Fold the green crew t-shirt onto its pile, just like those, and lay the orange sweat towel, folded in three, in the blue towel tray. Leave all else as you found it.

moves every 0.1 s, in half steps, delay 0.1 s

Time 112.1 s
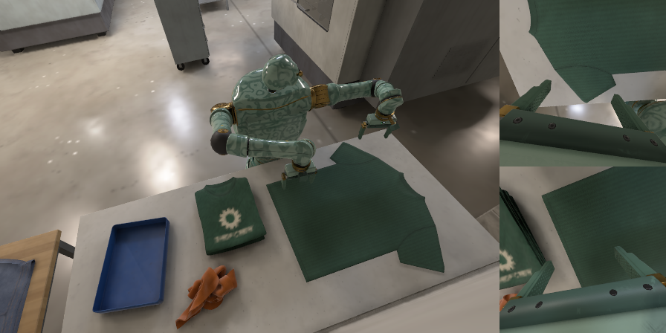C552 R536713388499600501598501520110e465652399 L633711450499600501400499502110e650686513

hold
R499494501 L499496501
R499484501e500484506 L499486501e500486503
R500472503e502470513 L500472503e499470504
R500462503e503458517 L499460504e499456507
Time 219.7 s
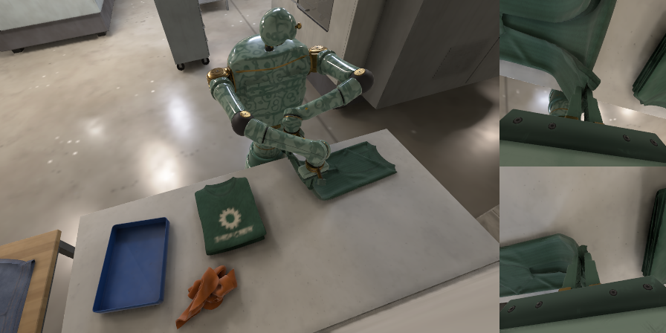C552 R549716389500600500407500464009e484648418 L533715435500600500407500464007e598635454

B499514500
B498521500
B498528500
B498535500
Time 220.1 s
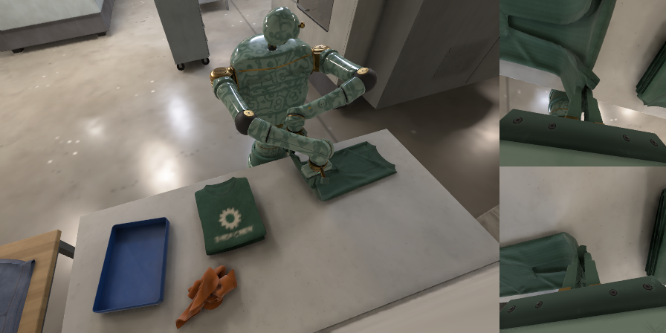C552 R554716391500600500407500464009e489648420 L538715437500600500407500464007e603635455

B497540500
B497545500
B497550500
B496554499
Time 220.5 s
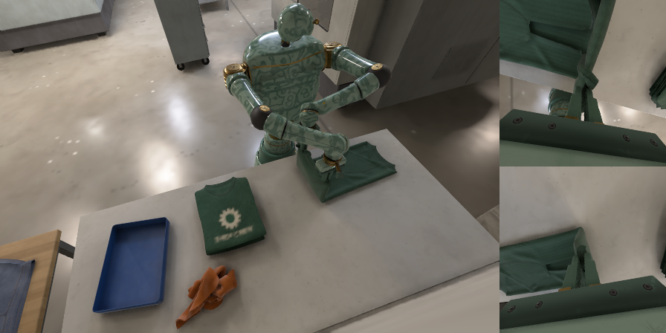C552 R570716397500600500407500464009e505648426 L553715443500600500407500464007e619635461

B496556499
B496558500
B496559500
B496559500
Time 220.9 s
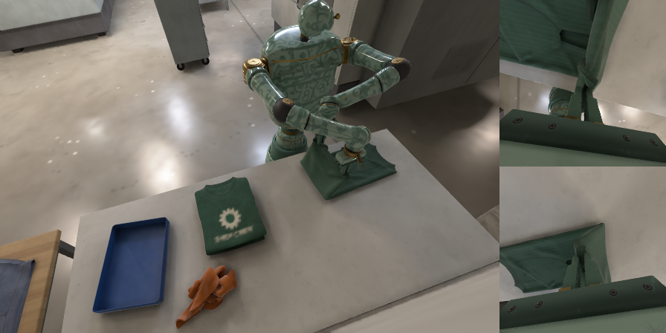C552 R592716405500600500407500464009e527648434 L576715451500600500407500464007e641635470

B496558500
B496556500
B496552500
B497548500
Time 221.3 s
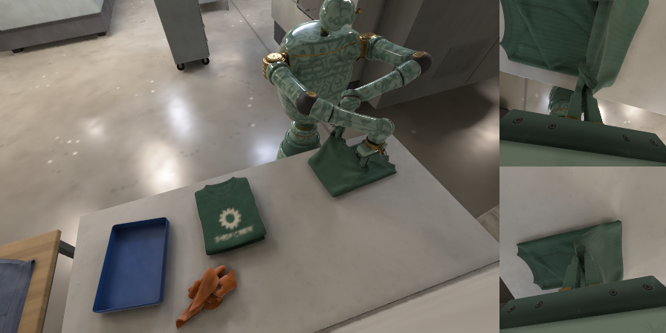C552 R615716414500600500407500464009e550648443 L599715460500600500406500465007e665635478

B497544500
B497538500
B498532500
B499525500
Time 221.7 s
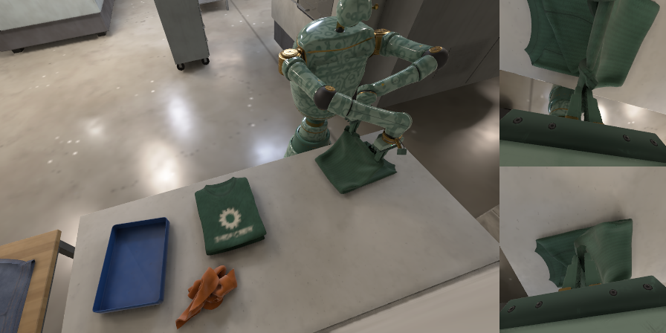C552 R633716421500600500407500464009e568648450 L617715467500600500406500465006e682635485

B499519500
B499511500
hold
hold
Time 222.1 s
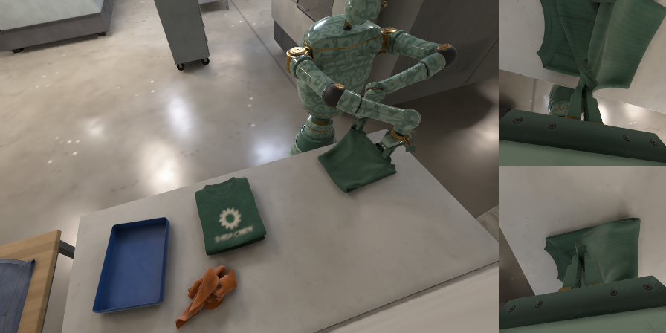C552 R641716423500600500407500464009e576648453 L625715469500600500406500465006e690635488

hold
hold
hold
hold
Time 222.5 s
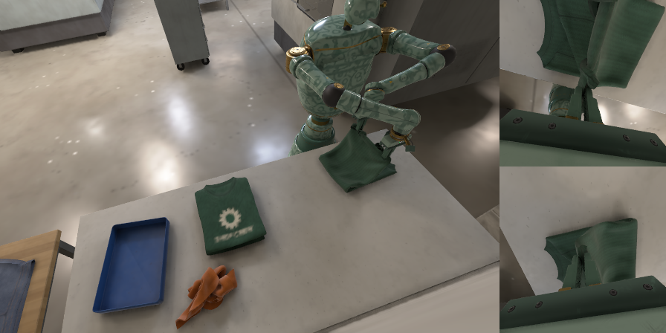C552 R641716423500600500407500464009e576648453 L625715469500600500407500464006e690635488

hold
hold
hold
hold
hold
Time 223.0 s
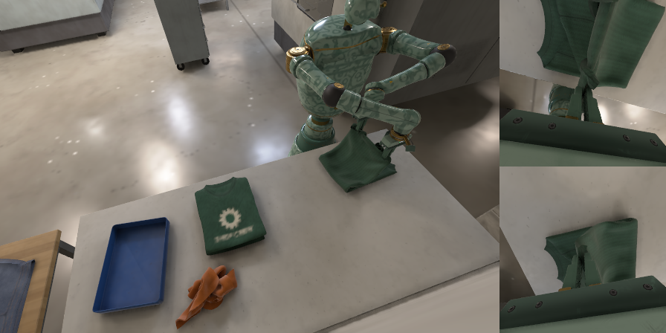C552 R641716423500600500407500464009e576648453 L625715469500600500407500464006e690635488

hold
hold
hold
hold
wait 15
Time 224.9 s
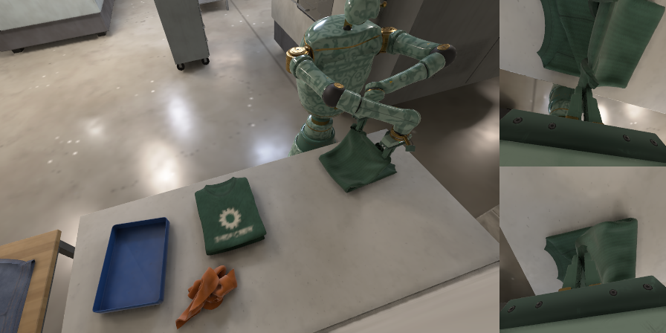C552 R641716423500600500407500464009e576648453 L624715469500600500406500465006e690635488

hold
hold
hold
hold
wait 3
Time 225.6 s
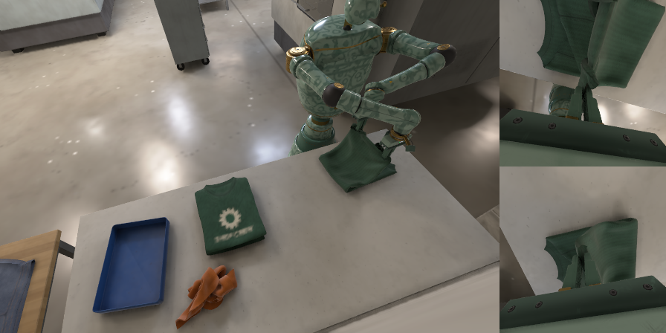C552 R641716423500600500407500464009e576648453 L624715469500600500406500465006e690635488

hold
hold
hold
hold
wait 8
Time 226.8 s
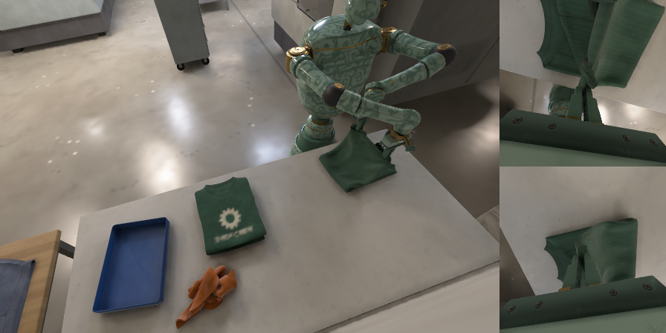C552 R641716423500600500407500464009e576648453 L625715469500600500406500465006e690635488

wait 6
R497498500 L499500501 B500500501
R492498500500502500500 L494500500 B500501503
R486498497 L490498499500502500500 B501501506
R480500497500504500500 L486498500500504500500 B501501509
R475500497500504500500 L482500499500506500500 B501501512
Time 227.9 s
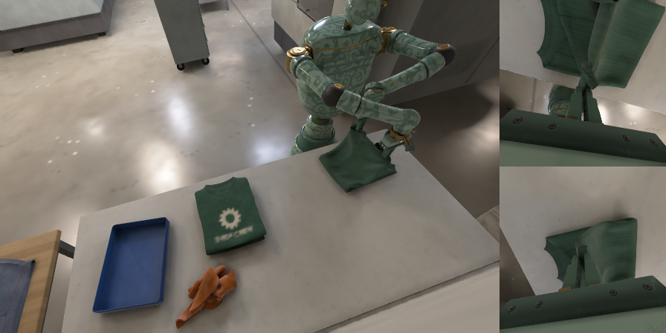C552 R641716423500600500407500464009e575648452 L624715469500600500407500464006e690635488

R469498495500506500500 L479500499500506500500 B501502514
R465498493500506500500 L475498497500506500500 B502502516
R460498495500508500500 L472498497500508500500 B502503518
R456498493500508500500 L469498497500508500500 B502503520
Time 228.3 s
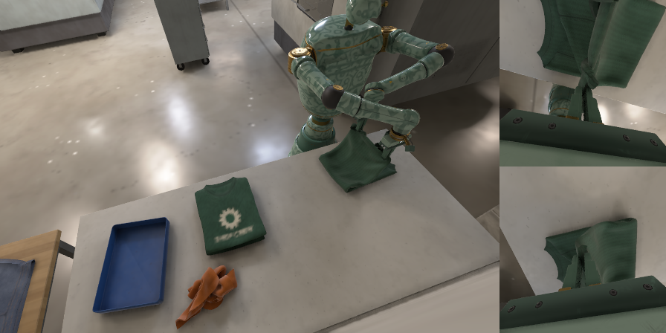C552 R641716423500600500407500464009e574647448 L624715469500600500406500465006e690636490

R453498493500508500500 L466498500499508501500 B502503522
R452498492500508500500 L465500499499508501500 B502503523
R450500490500510500500 L465500499500510500500 B502503523
R449500492501510501500 L466498497500510500500 B503503523
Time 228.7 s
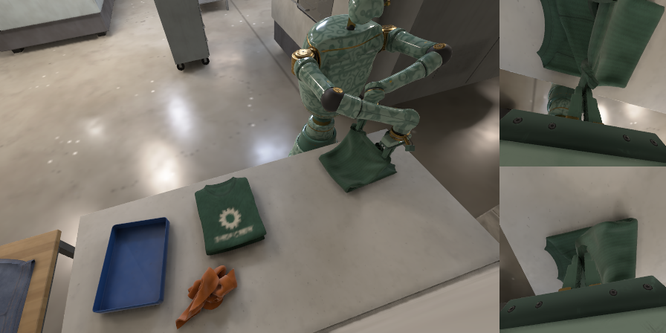C552 R641716424500600500407500464009e572647443 L624715470500600500406500465006e689636493

R450498493501508501500 L466498497500508500500 B503503523
R453498493500508500500 L467500496500508500500 B502503522
R455500495500508500500 L467500499500508500500 B502503521
R458498495500508500500 L469498500499508501500 B502502520
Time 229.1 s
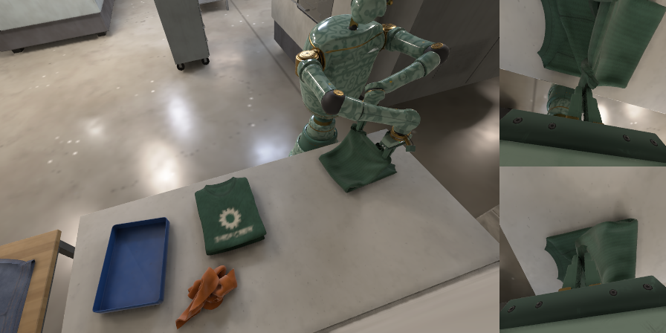C552 R641716423500600500407500464009e571646438 L625715469500600501406500465006e688637496

R462498493500508500500 L473498499499508501500 B502502518
R466500495500506500500 L477500497500506500500 B502502516
R470500496501504501500 L479500499500504500500 B501502514
R476498496501504501500 L483498500500504500500 B501501511
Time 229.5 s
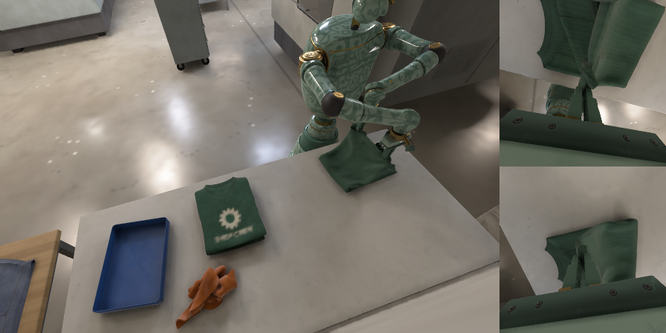C552 R641716423501600500407500464009e571646434 L625715469500600500406500465006e688638498

R483498497 L487498502 B501501508
R489498497500502500500 L493498499500502500500 B501501505
L496500499
hold
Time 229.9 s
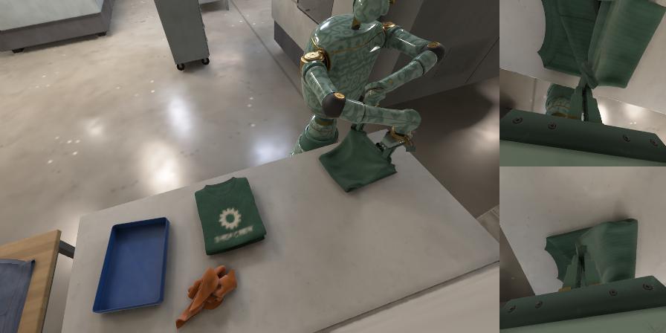C552 R641716423500600501407500464009e571645433 L625715469500600500407500464006e687639500

hold
hold
L501498501
hold
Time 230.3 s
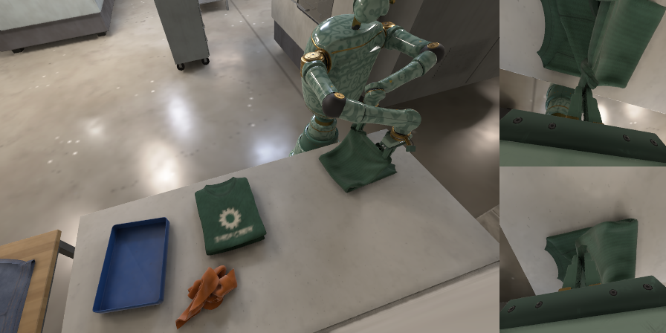C552 R641716423500600501407500464009e571645433 L625715469500600500407500464006e687639500

hold
hold
R516526507 L516526507
R533554512 L533554512
R541566515500502500500 L543566514
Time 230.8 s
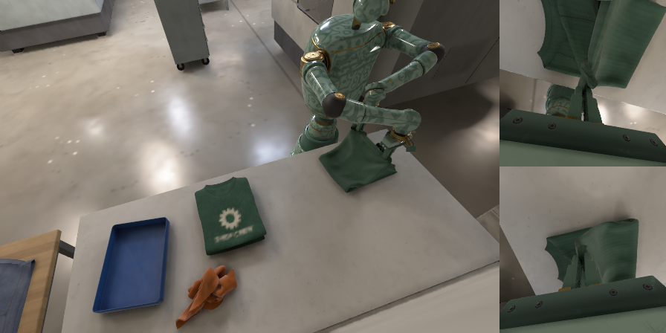C552 R642718424500600501407500464009e573646433 L626717470500600500407500464006e688640500

R543564514 L541564512
R538564515 L537564514499500499500
R538562515 L537564514
R530554512 L531556511
